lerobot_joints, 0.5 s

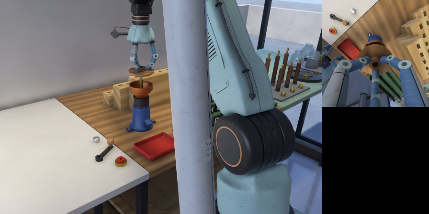R joints 14 21 75 2 74 51, 516 -131 243, 0 0 -100, 41 -91 0, 27, tips 0 -21 146, 19 11 146, -19 11 146. Torso joints 190. Base. Camera -306 468 552, 69 -59 -42, -64 -77 3
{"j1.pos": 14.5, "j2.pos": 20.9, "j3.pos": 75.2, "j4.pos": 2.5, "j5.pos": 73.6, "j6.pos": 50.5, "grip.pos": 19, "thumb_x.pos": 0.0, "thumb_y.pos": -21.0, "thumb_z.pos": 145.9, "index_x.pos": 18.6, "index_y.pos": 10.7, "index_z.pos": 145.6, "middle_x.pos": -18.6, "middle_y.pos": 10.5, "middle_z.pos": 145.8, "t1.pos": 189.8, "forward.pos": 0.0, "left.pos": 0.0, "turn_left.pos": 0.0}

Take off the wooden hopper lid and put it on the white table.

{"j1.pos": 7.9, "j2.pos": 13.7, "j3.pos": 76.2, "j4.pos": 1.0, "j5.pos": 80.0, "j6.pos": 53.4, "grip.pos": 8, "thumb_x.pos": 0.0, "thumb_y.pos": -14.6, "thumb_z.pos": 143.7, "index_x.pos": 9.9, "index_y.pos": 6.3, "index_z.pos": 141.7, "middle_x.pos": -9.5, "middle_y.pos": 4.5, "middle_z.pos": 141.7, "t1.pos": 189.8, "forward.pos": 0.0, "left.pos": 0.0, "turn_left.pos": 0.0}
